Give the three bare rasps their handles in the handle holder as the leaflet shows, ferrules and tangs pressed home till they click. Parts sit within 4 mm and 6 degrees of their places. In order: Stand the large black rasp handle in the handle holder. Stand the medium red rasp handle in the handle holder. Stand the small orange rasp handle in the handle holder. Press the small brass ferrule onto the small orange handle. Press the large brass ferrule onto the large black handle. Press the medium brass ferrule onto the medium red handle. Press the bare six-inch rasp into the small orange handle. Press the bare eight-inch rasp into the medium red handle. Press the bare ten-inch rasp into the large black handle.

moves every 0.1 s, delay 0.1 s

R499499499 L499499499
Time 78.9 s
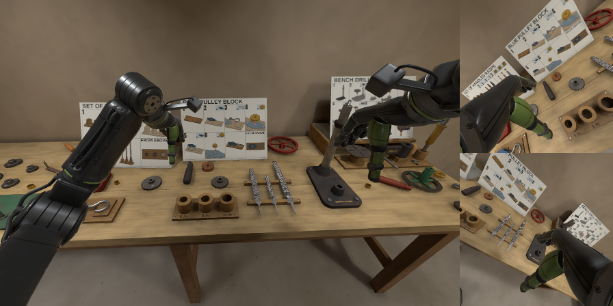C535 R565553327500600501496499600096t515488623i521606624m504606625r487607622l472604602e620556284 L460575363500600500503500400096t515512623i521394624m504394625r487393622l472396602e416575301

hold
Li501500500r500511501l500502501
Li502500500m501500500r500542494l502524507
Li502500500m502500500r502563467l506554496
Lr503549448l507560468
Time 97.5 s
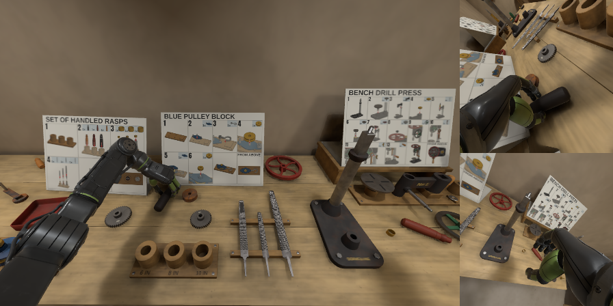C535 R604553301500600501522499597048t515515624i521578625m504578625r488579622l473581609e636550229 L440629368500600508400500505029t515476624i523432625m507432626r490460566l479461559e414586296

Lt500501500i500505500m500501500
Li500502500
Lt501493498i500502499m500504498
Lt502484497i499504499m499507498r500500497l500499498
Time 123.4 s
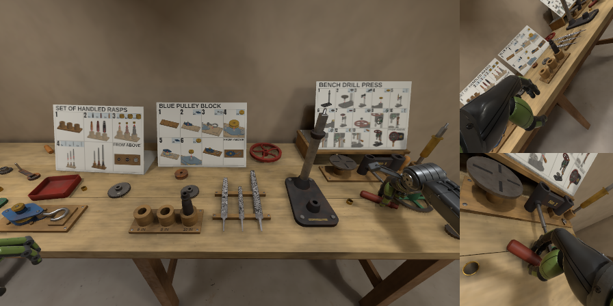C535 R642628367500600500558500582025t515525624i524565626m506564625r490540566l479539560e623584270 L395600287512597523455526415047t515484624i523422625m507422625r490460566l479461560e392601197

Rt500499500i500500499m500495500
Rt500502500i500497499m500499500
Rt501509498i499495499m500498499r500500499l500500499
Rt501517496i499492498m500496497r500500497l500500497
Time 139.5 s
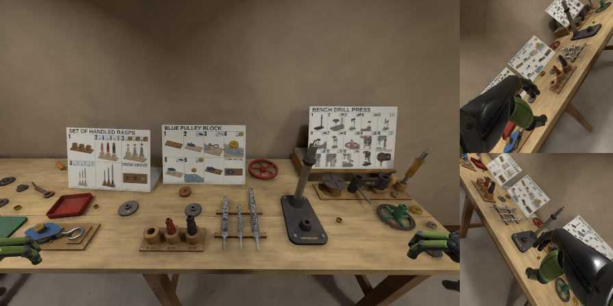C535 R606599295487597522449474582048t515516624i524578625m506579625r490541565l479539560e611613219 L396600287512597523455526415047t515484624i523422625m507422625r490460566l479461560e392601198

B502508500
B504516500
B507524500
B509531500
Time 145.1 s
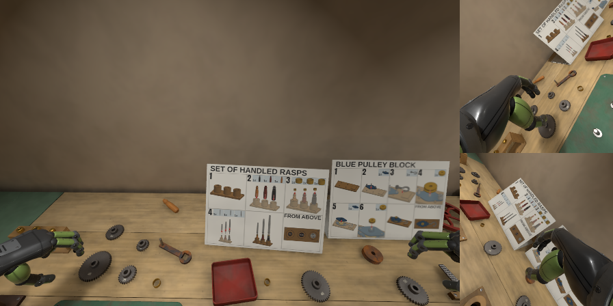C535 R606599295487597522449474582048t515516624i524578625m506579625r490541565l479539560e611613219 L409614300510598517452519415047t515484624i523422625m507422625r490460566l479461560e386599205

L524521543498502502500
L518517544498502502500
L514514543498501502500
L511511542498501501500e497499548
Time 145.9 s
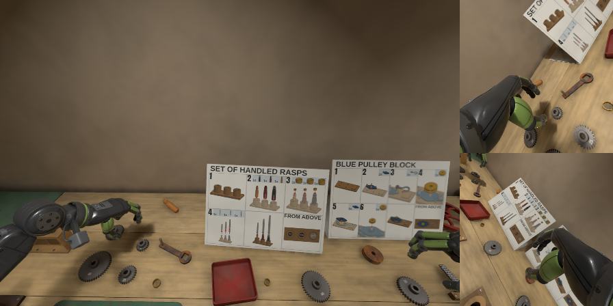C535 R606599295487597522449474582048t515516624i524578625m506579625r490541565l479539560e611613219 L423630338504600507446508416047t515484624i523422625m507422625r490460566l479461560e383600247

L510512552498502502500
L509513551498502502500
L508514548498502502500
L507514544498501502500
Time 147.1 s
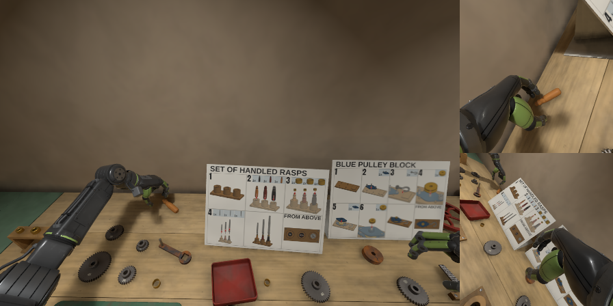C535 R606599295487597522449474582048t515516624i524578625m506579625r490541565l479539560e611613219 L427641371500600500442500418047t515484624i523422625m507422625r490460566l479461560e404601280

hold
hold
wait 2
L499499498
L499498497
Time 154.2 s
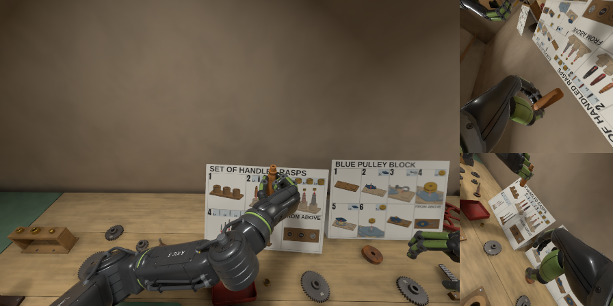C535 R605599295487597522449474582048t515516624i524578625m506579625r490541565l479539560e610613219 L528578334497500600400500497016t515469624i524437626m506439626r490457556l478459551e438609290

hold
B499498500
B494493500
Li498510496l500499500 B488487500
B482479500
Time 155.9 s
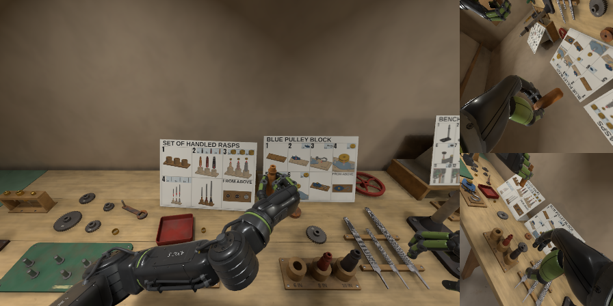C535 R605599295487597522449474582048t515516624i524578625m506579625r490541565l479539560e610613219 L528578334497499600400500497016t515470624i523438625m506440626r490457556l478458551e437609290

B467460500
B471465500
B475471500
B481478499
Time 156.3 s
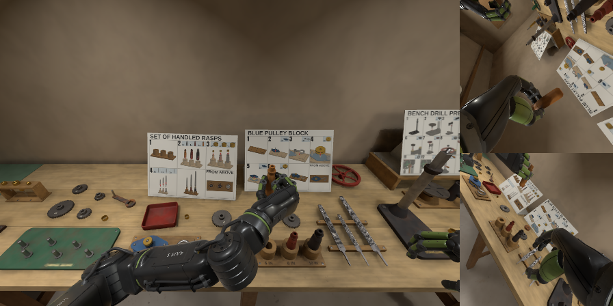C535 R604599295487597522449474582048t515516624i524578625m506579625r490541565l479539560e609613219 L527578334497499600400500497016t515470624i523438625m506440626r490457556l478458551e437609290

B487485499
B493492500
hold
Li499509497
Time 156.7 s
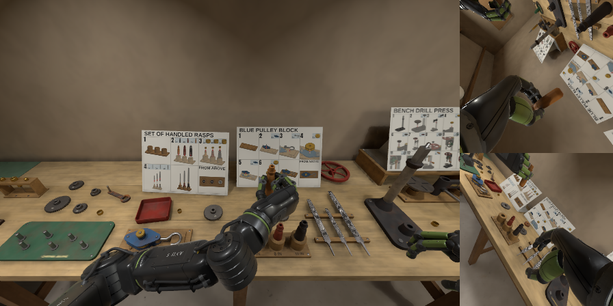C535 R604599295487597522449474582048t515516624i524578625m506579625r490541565l479539560e609613220 L527578334497499600400500497016t515470624i523438625m506440626r490457556l478458551e436609291

hold
hold
hold
hold
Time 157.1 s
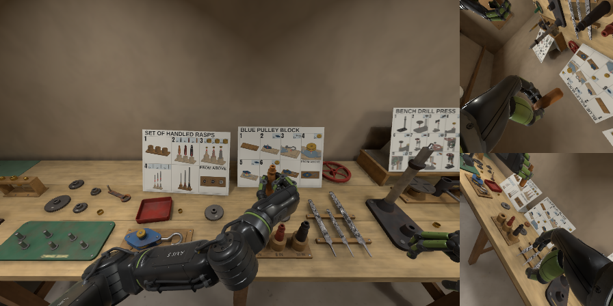C535 R605599295487597522449474582048t515516624i524578625m506579625r490541565l479539560e611613218 L528578334498499600400500498016t515470624i523437625m506440626r490457556l478458551e439609290

hold
hold
hold
hold
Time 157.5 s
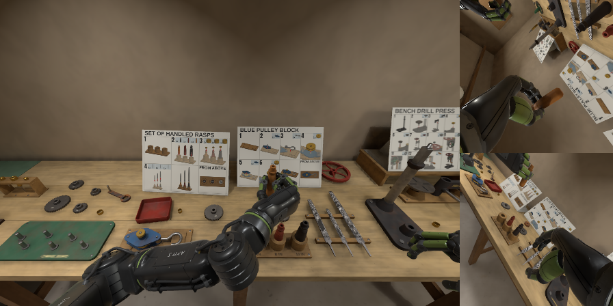C535 R605599295487597522449474582048t515516624i524578625m506579625r490541565l479539560e610613219 L528578334497499600400500497016t515470624i523437625m506440626r490457556l478458551e438609290

R499500499 L499501499
R499505499e500506500 L499505499e501506500
R499512499e500513500 L499512499e502513501
R499518499e500519500 L499518499e501519501
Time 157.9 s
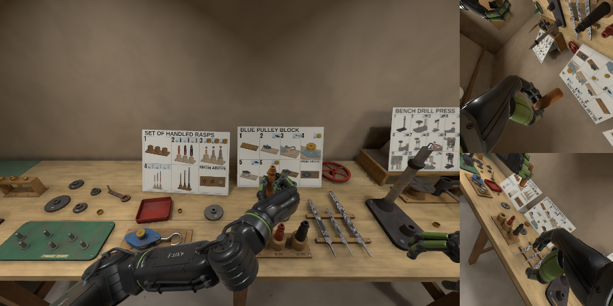C535 R605600295487597522449474582048t515516624i524578625m506579625r490541565l479539560e610614218 L528579334497499600400500497016t515470624i523437625m506440626r490457556l478458551e438610290

R499522499e498522499 L499522499e500522499
R499524499e497523499 L499524499e500523498
R499522499e499522499 L499522499e501522499
R499520500e500521500 L499521499e501521500
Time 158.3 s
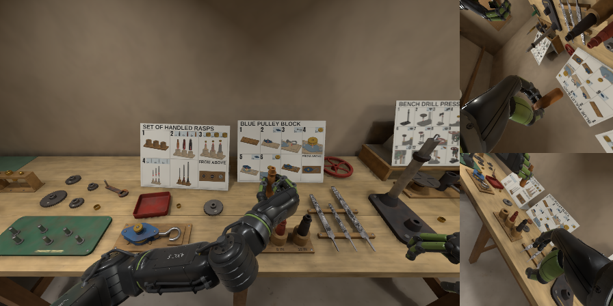C535 R605601295487597522449474582048t515516624i524578625m506579625r490541565l479539560e609614218 L528580334497499600400500497016t515470624i523437625m506440626r490457556l478458551e438610289

R499520500e500521500 L499520500e501521500
R499519500e500521500 L499519500e501520500
R499518500e500520500 L499518499e501520501
R499518500e501519500 L499518499e501519501
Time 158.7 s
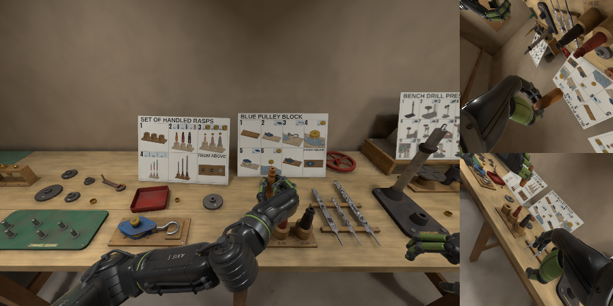C535 R605601295487597522449474582048t515516624i524578625m506579625r490541565l479539560e609615218 L528580334497499600400500497016t515470624i523437625m506440626r490457556l478458551e438611289

R499518499e501520500 L499519500e501520501
R499519499e501521501 L499519500e501521501
R499519500e501521501 L499519500e501521501
R499517500e502519501 L499517500e502519502
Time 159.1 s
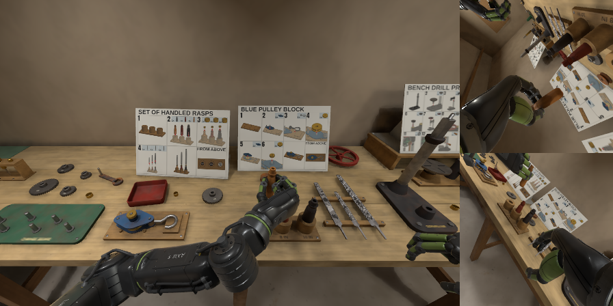C535 R605601295487597522449474582048t515516624i524578625m506579625r490541565l479539560e609614218 L528579334498499600400500498016t515470624i523437625m506440626r490457556l478458551e438610289

R499511500e504515502 L499512500e503515503
R499504500
hold
hold
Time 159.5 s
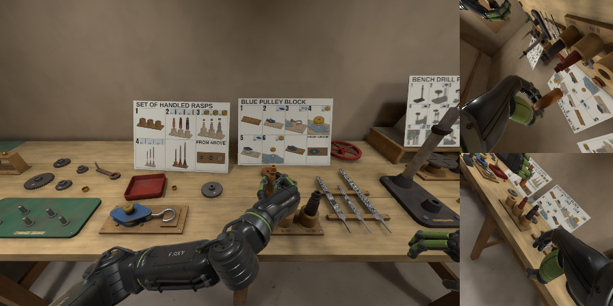C535 R605599295487597522449474582048t515516624i524578625m506579625r490541565l479539560e611613219 L528578334497499600400500497016t515470624i523437625m506440626r490457556l478458551e438609290

hold
hold
L493498503502504499500
L487496507504508499500
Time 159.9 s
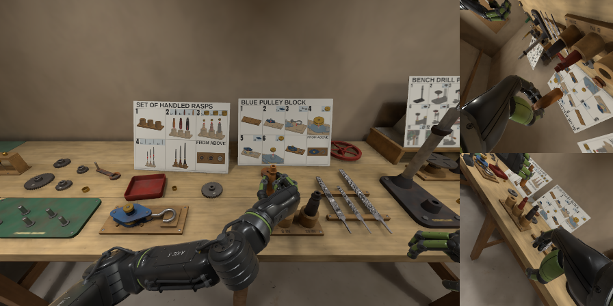C535 R605599295487597522449474582048t515516624i524578625m506579625r490541565l479539560e610613219 L527578335500498600400501500016t515470624i523437625m506440626r490457556l478458551e436608290

L481494511505511498500
L478492511506514497500
L474490509507515497500
L472491506507515497500
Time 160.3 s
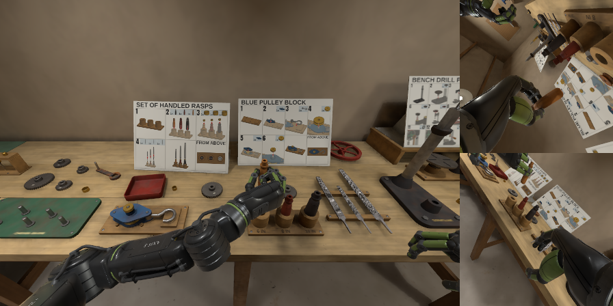C535 R605599295487597522449474582048t515516624i524578625m506579625r490541565l479539560e611613219 L519574338519489598402503519016t515470624i523437625m506440626r490457556l478458551e416603287

L475498497506514498500
L482509488505510499500t501484495
L501523488501501500500
L520533493496492501500
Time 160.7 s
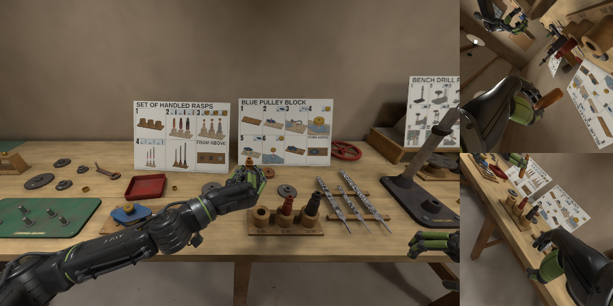C535 R606599295487597522449474582048t515516624i524578625m506579625r490541565l479539560e611613219 L513576336531483593405503532016t515470624i523438625m506440626r490457556l478458551e406603279

L525531498494487502500
L521524500493485503500
L515518500493484503500
L511514500493485502500
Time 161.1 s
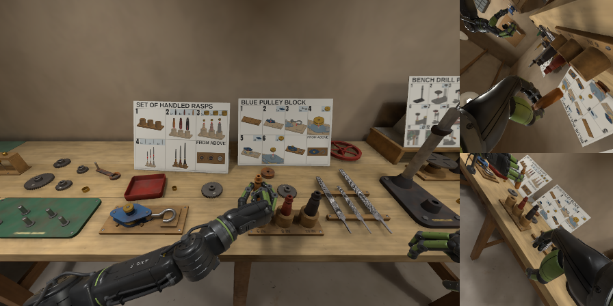C535 R605599295487597522449474582048t515516624i524578625m506579625r490541565l479539560e610613219 L522590335510493599401502510016t515470624i523438625m506440626r490457556l478458551e423616277

L509510500495488502500
L507508500496492501500
L503504500498496500500
L500501500499499500500
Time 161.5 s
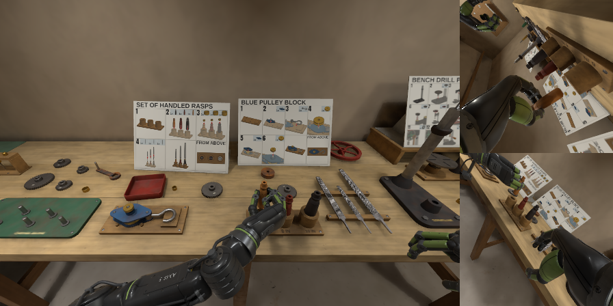C535 R605599295487597522449474582048t515516624i524578625m506579625r490541565l479539560e610613219 L525594335498499600400500498016t515470624i523438625m506440626r490457556l478458551e434621276

hold
L499499501500500500500
hold
hold
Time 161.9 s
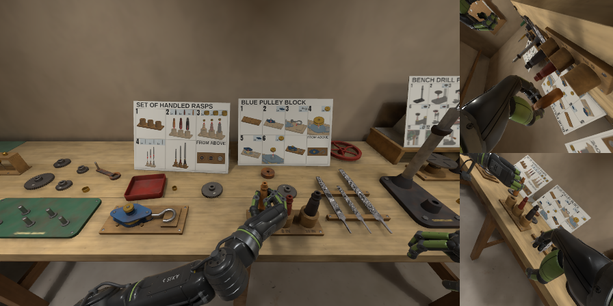C535 R605599295487597522449474582048t515516624i524578625m506579625r490541565l479539560e610613219 L525594336497500600400500497016t515470624i523438625m506440626r490457556l478458551e434621276

hold
hold
hold
L499500501
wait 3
L499508501
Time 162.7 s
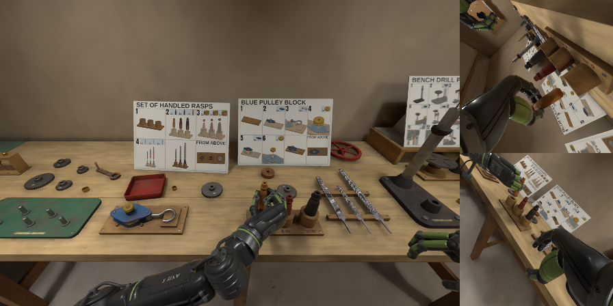C535 R605599295487597522449474582048t515516624i524578625m506579625r490541565l479539560e610613219 L525594336497500600400500497016t515470624i523438625m506440626r490457556l478458551e434621276

L499517501
L498520501
L499520500
L499519500
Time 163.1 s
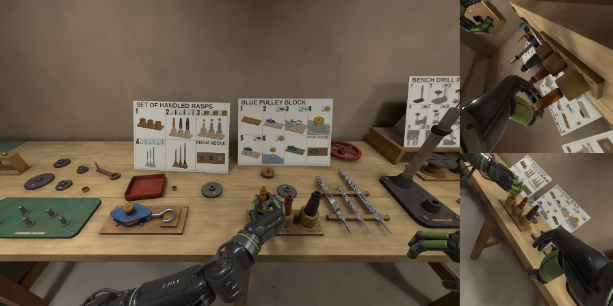C535 R605599295487597522449474582048t515516624i524578625m506579625r490541565l479539560e610613219 L525601336497500600400500497016t515470624i523438625m506440626r490457556l478458551e433623271

L499518500
L499515501
L499513501
L499510500
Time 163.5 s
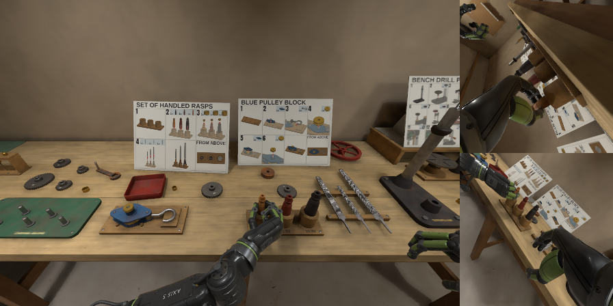C535 R605599295487597522449474582048t515516624i524578625m506579625r490541565l479539560e610613219 L525609336497499600400500497016t515470624i523438625m506440626r490457556l478458551e432626267

L498507501m500510495
hold
L498501501
hold
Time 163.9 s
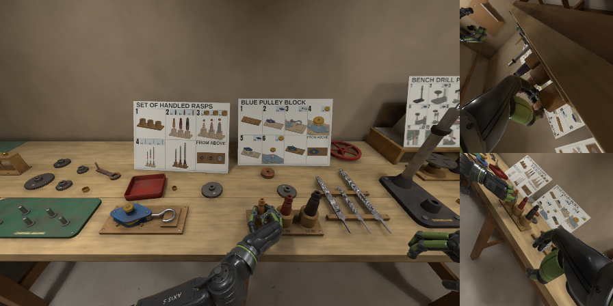C535 R605599295487597522449474582048t515516624i524578625m506579625r490541565l479539560e610613219 L525610336497499600400500497017t515470624i523437625m507439625r490457556l478458551e432626266

hold
Lt501492498i500504499m499505498
Lt499500500i500501500m500501500
Lt500502500i500498500m500498500
Lt500504500i500496500m500496500
Lt500507500i500492500m500490500r500501502l500501501
Lt500505500i500492500m500490499r500504504l501502505
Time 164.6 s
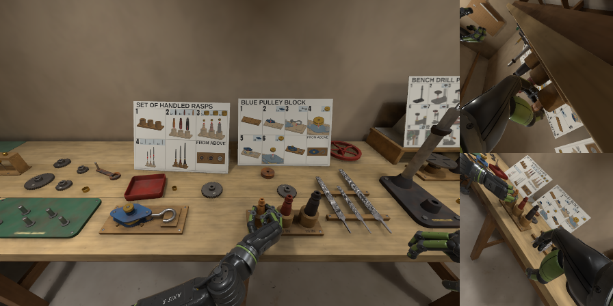C535 R605599295487597522449474582048t515516624i524578625m506579625r490541565l479539560e610613219 L525611336497500600400500497029t515476624i523431625m507432626r490458557l478459552e432626266

Li500493500m500494500r500501505l500501503
L500499500i500498500m499499500r500501503l501501505
Li500501500r500499505l501501504
Li500503500
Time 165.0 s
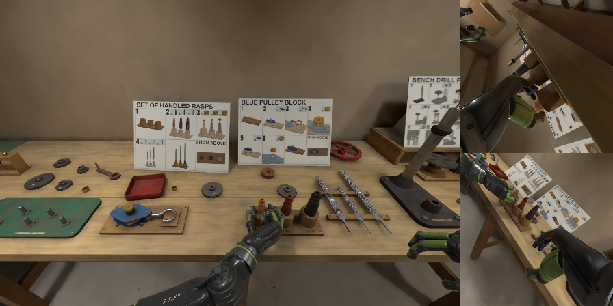C535 R605599295487597522449474582048t515516624i524578625m506579625r490541565l479539560e610613219 L525611336497500600400500497034t514477624i523427625m506428625r490459562l479460557e432626266

Ll500501502
Lr500500502
Ll500500501
L499499494r500501501
L499500482r500501501
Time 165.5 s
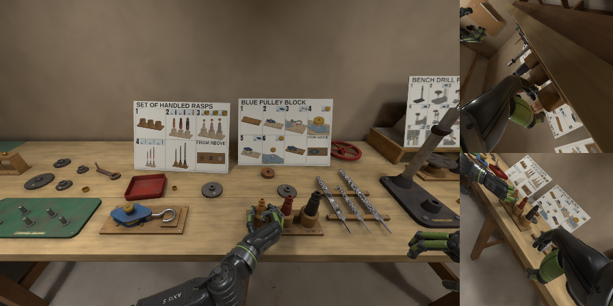C535 R605599295487597522449474582048t515516624i524578625m506579625r490541565l479539560e610613219 L525611336497500600400500497033t514477624i523429625m506429625r490459565l478461559e432626266

L494496472t501507500i500492500m500493500
L485488470e487502489
L473482477t500506500e476496495
L461478490
